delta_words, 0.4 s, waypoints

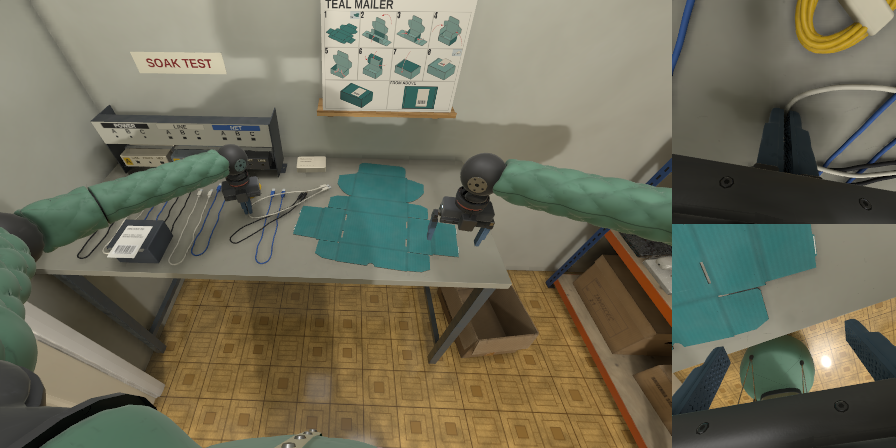R 307 600 487, 0 100 0, 99 0 -17, 110. L -302 724 711, 0 100 0, 97 0 25, 4. Base. Head 10 48. Camera 736, 0 75 67, 100 0 0

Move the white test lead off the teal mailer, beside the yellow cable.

R up 1 near 1 L down 1 tipaway 0 open 16
